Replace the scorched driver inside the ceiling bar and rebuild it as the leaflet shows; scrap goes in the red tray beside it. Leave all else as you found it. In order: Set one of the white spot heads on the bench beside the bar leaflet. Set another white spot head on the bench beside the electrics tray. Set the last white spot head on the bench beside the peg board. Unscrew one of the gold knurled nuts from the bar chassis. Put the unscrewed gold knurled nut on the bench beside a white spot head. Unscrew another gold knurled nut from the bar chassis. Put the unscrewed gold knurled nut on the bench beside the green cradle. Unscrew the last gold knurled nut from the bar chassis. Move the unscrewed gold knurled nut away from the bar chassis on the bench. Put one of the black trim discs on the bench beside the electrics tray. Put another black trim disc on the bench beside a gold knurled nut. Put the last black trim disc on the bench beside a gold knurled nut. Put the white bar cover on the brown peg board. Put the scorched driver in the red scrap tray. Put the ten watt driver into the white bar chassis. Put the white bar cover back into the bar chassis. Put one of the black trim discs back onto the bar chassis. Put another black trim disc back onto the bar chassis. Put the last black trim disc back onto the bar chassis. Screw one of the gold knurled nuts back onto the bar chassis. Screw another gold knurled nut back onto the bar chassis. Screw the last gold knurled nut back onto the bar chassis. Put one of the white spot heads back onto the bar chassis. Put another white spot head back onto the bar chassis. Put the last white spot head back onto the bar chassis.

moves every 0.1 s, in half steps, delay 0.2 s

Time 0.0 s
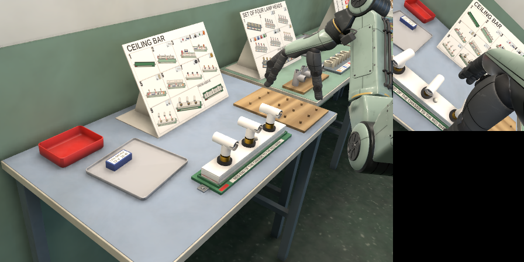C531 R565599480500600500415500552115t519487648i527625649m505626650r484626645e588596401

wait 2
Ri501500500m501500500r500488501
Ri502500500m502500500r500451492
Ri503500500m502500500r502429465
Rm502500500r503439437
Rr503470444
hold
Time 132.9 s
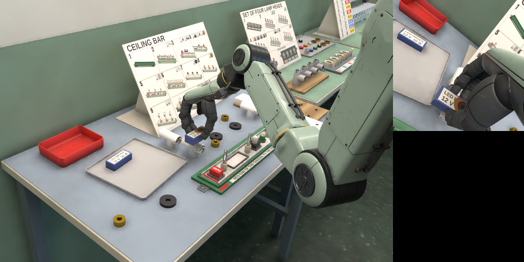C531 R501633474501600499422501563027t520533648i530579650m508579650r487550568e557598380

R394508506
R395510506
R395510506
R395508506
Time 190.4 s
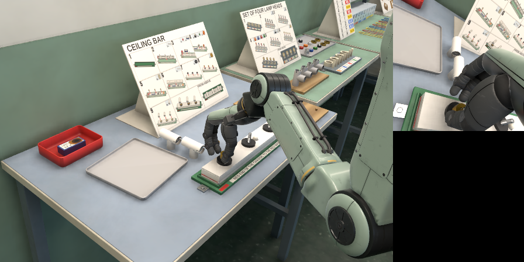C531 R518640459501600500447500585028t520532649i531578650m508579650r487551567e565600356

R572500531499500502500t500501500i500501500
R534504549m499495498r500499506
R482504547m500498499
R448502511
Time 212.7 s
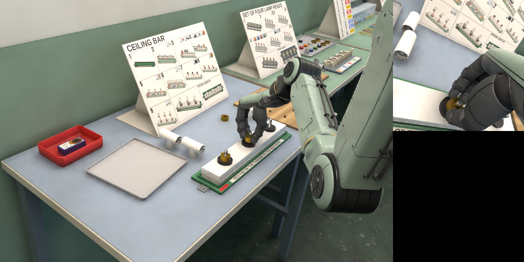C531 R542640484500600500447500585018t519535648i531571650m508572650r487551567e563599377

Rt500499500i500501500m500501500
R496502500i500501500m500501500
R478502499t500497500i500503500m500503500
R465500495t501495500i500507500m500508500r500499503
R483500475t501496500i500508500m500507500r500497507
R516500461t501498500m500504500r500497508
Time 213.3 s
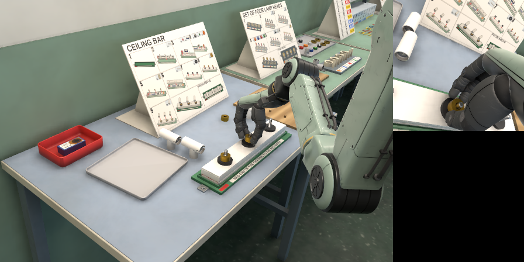C531 R540641484500600500447500585024t519531649i531573650m508575650r487551567e563599377

R553500490t500501500r500498508
R571500533t500503500r500500506
R536504550t500504500m499493499
R485504546i499496499
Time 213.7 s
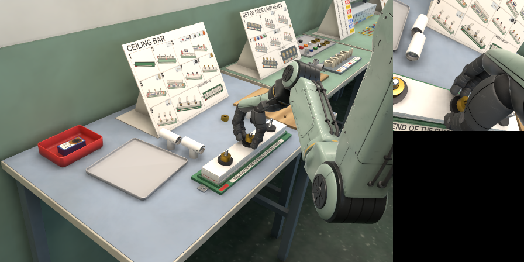C531 R542640480500600501446499584036t520528649i531581650m509587651r487548576e563599372

R448500511m500499500
R438496471m500501500
R467498447
R508498451t505507499
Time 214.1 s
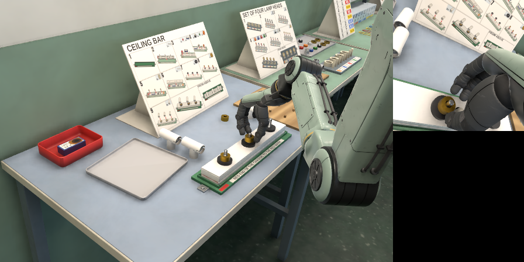C531 R542641488500600499447501585032t516529649i531581650m508580650r487548579e563598380

R551502491t501502500
R571502533
R536504550t499499500m500493499
R486504544
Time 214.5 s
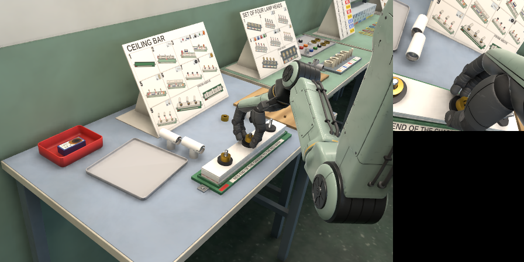C531 R540640479500600500447500585032t520532649i531580650m508586651r487548579e563599372

R449500509m500499500
R438498471
R467498447t504503500m500501500
R508498449t505506500
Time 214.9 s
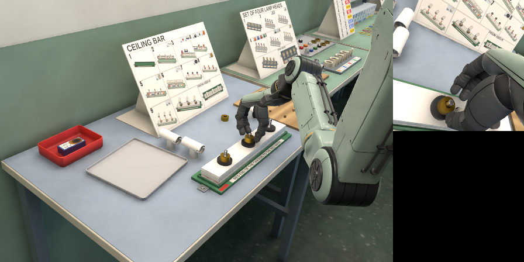C531 R544641488500600499447500585030t518531649i531581650m508580650r487548579e563598380

R551502491
R571504533t500501500
R538504551m499493499
R486502544t500499500
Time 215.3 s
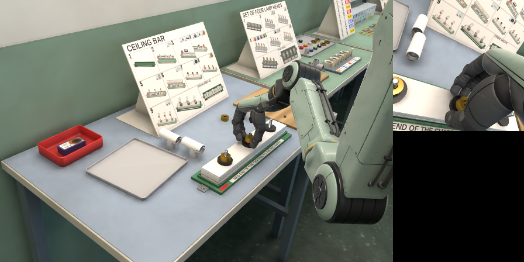C531 R542640480500600501446499584033t520532649i531581650m509587651r487548579e563599372

R449500509t500499500m500499500
R439498469
R467498447
R508500451t505506499
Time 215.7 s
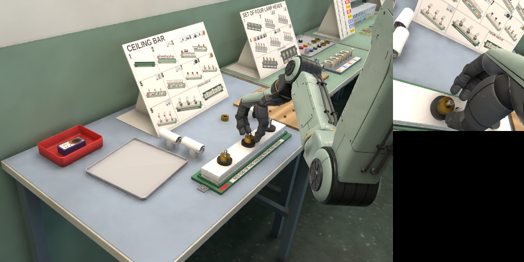C531 R542641488500600499447501585032t516529649i531581650m508580650r487548579e563598380

R551502491t501502500
R571502533
R538504551
R486504544
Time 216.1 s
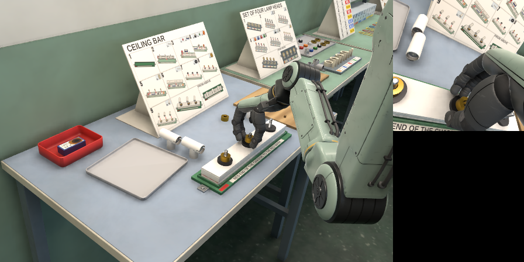C531 R542640480500600501446499584033t520532649i531581650m509587651r487548579e563599372

R447500509
R439498469
R467500447
R508500451t505505499
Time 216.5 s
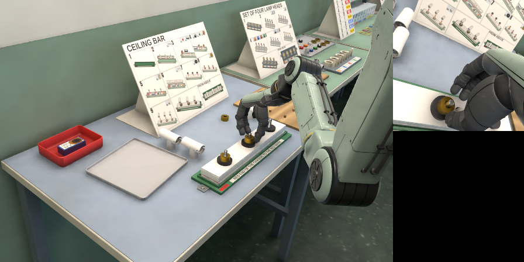C531 R542641488500600499447501585032t516529649i531581650m509581650r487548579e563598380

R551500491t501502499
R571502533499500502500t500500499
R538504551t499499500
R486504544
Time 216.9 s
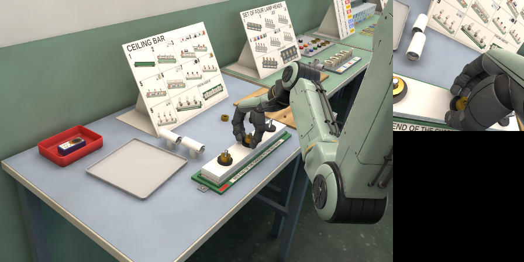C531 R542640480500600501446499584032t520532649i531581650m509586651r487548579e563599372

R449500509
R441498470
R467498447t504503500
R506500450t506507500
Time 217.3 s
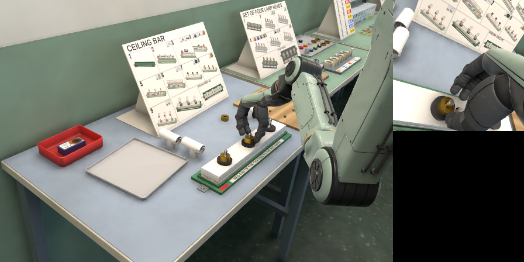C531 R542641488500600500447500585033t516529649i531581650m509581650r487548579e563598380

R551502491t501502500
R571502533
R538504551
R490504544
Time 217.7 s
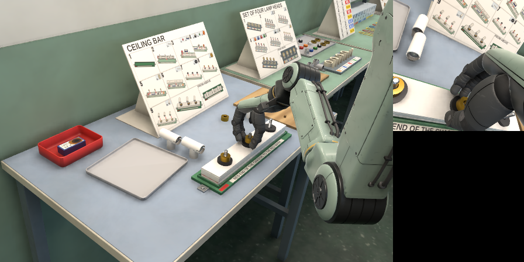C531 R542641480500600501446499584032t520532649i531581650m509587651r487548579e563599372

R470500508
R475498473
R488498473
hold
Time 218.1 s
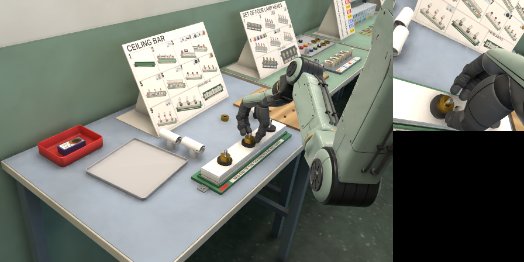C531 R545641488500600500447500585030t519532649i531581650m509581650r487548579e564598380

hold
R499502502
hold
hold
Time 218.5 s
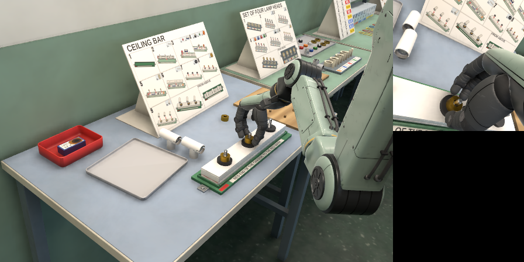C531 R543641484500600500447500585030t519531649i531581650m509581650r487548579e563599376

R499498497
hold
R500500500
hold
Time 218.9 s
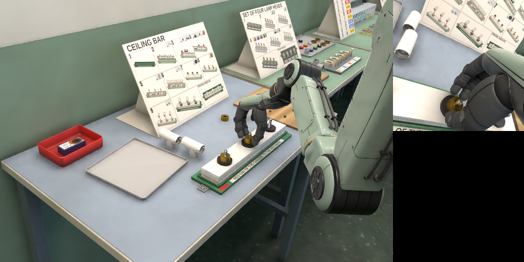C531 R542641484500600500447500585030t519531649i531581650m509581650r487548579e563599376

hold
R478500499
R462500496
R482500476
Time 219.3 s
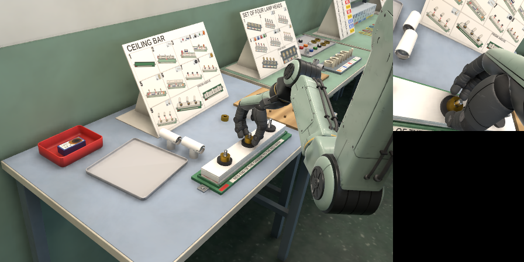C531 R542641484500600500447500585030t519531649i531581650m509581650r487548579e563599376

R514500460
R553500491
R571500533
R536504550
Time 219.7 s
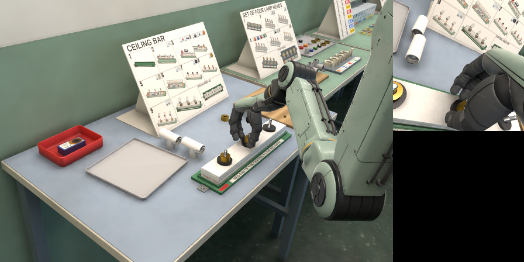C531 R539641479500600500447500585031t519531649i531581650m509582650r487548579e563599371

R486504544m499497499
R449500509
R440498472m499500500
R467498447m500501500
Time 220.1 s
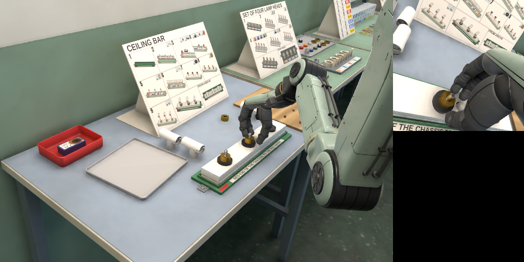C531 R546641486499600500447500585031t519531649i531582650m509581650r487548579e564598379

R508498451t505506499
R551502491t501502500
R570504535m500497499
R538504551t499500500m499492499
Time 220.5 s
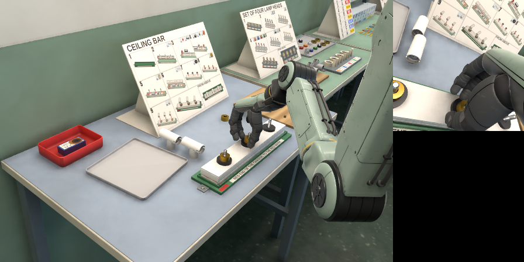C531 R539641479500600501447500585032t519531649i531581650m508584650r487548579e563599371

R487502542
R450500508m500499500
R440498472m500501500
R466500449t504502500
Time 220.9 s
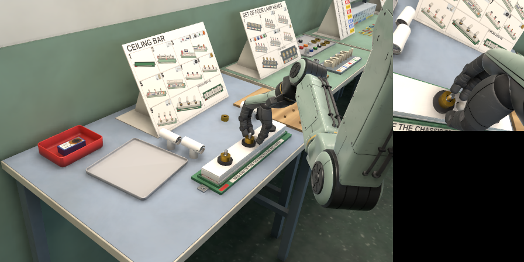C531 R545641487499600500447500585029t519532649i531581650m508580650r487548579e564598379

R508500451t505505500
R553502491t501501500
R572502536
R538504551m499492498
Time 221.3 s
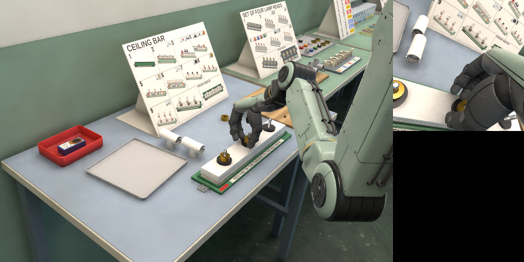C531 R538641480500600500447500585031t519531649i531581650m508581650r487548579e563599371

R487504542m500496499
R450500508m500499500
R440498472
R466498449m500501500
